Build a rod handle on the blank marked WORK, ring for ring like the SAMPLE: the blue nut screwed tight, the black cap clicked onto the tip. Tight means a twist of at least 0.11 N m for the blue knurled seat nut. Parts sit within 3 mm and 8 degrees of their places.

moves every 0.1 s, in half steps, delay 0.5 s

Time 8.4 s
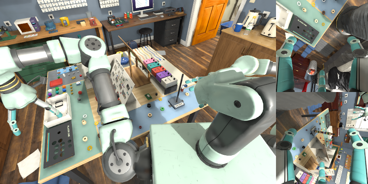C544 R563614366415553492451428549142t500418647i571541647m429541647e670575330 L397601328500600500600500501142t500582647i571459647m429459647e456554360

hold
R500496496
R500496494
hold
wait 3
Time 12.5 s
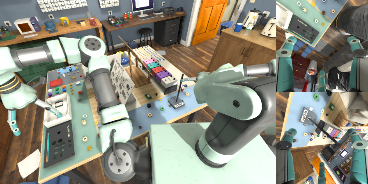C544 R582641412471575559469434568142t500418647i571541647m429541647e657572345 L397601328500600500600500501142t500582647i571459647m429459647e456554360

L493498482490504501500e500504502
L484496467478508501500e496504500
L473492452466514502500e492504498
L460484436454520503500e490506501
L445472427444524507500e486508499
L427460424436530510500e484508499
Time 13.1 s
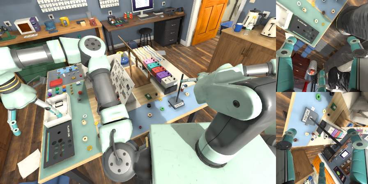C544 R583642412472576559468435568142t500418647i571541647m429541647e657572345 L397601328500600499600500500142t500582647i571459647m429459647e456554360

L409446427431536514500e484510499
L392430439427542519500e482510499
L381418455427546523500e482512499
L372408476431548524500e482514499
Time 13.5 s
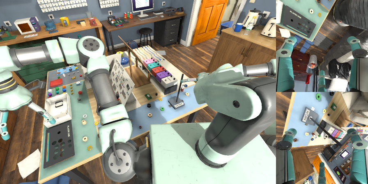C544 R583642412472576559468435568142t500418647i571541647m429541647e657572345 L392601320499598482600500493142t500582647i571459647m429459647e455554359

L372404498435550526500e482512497
L375404518441550526500e482514499
L386412535449548525500e486510499
L401422544457544523500e488512501
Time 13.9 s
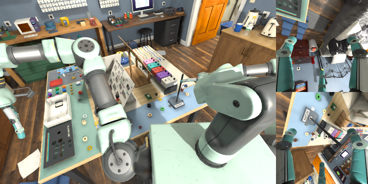C544 R583642412472576559468435568142t500418647i571541647m429541647e657572345 L378592307485584447596500473142t500582647i571459647m429459647e451555358

L421436545465538520500e492508500
L442450540475530516500
L464466528485522511500
L483482515492512504500
